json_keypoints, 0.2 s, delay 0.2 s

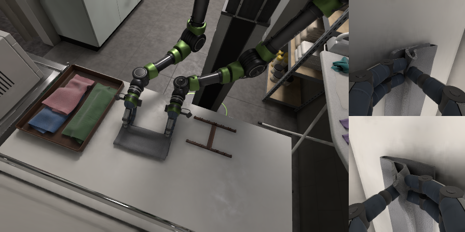R 576 -371 889, 72 5 -69, -69 -5 -72, 2, tips 0 -15 145, 12 5 146, -12 4 144. L 552 -175 890, 72 5 -69, 69 5 72, 0, tips 0 8 145, 12 -8 147, -12 -10 147. Base. Camera 861 -110 1628, -48 -8 -87, -32 94 9
{"right": {"points": [489.7, -377.7, 972.0, 583.5, -370.8, 896.7, 568.0, -372.0, 880.6], "thumb": [0.0, -14.7, 144.9], "index": [11.5, 5.2, 145.7], "middle": [-11.5, 4.3, 144.4]}, "left": {"points": [466.1, -181.0, 973.1, 559.2, -174.9, 897.0, 545.4, -175.9, 882.6], "thumb": [0.0, 8.4, 145.4], "index": [11.5, -7.8, 146.6], "middle": [-11.5, -9.6, 146.6]}, "base": [0.0, 0.0, 0.000]}

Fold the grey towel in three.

{"right": {"points": [485.9, -378.3, 969.0, 580.7, -371.1, 895.0, 567.2, -372.1, 880.3], "thumb": [0.0, -8.8, 141.9], "index": [11.5, 5.1, 144.7], "middle": [-11.5, 6.3, 144.4]}, "left": {"points": [460.4, -181.3, 969.6, 554.7, -175.1, 895.0, 541.0, -176.2, 880.4], "thumb": [0.0, 3.4, 141.4], "index": [11.5, -4.8, 143.6], "middle": [-11.5, -6.6, 143.6]}, "base": [0.0, 0.1, 0.000]}
